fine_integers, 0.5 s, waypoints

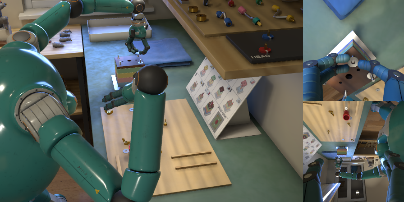R 302 -243 332, 8 76 -64, -100 10 -1, 126, tips 0 -75 146, 12 74 147, -12 74 147. L 607 446 137, -1 -1 -100, 52 -85 0, 14, tips 0 17 129, 12 -15 130, -12 -15 130. Base. Camera -23 -1096 877, 35 78 -52, 91 -42 0
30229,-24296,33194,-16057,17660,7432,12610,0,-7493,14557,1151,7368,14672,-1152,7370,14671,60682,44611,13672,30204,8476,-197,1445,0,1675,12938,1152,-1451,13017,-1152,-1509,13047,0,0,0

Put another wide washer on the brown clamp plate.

30228,-24292,33195,-16058,17659,7432,12610,0,-7487,14559,1151,7360,14675,-1152,7360,14675,60709,44610,12030,30208,8470,-173,0,0,1326,12767,1152,-1202,13039,-1152,-1274,12921,-9,-28,-2
